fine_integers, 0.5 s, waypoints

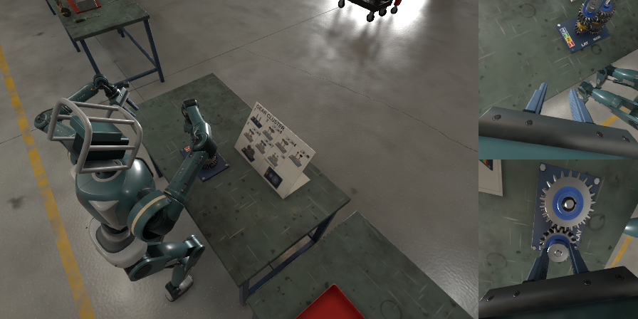R 489 110 152, 0 0 -100, -97 -23 0, 36. L 340 410 240, 30 -39 -87, -78 -62 1, 43. Base. Camera -49 -707 1213, 44 42 -80, 68 -73 -1
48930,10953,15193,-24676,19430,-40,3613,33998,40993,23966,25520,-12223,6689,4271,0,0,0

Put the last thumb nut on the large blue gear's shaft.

49067,10807,15593,-24529,19622,-111,4715,34135,40847,23966,25523,-12222,6686,5271,0,14,-1
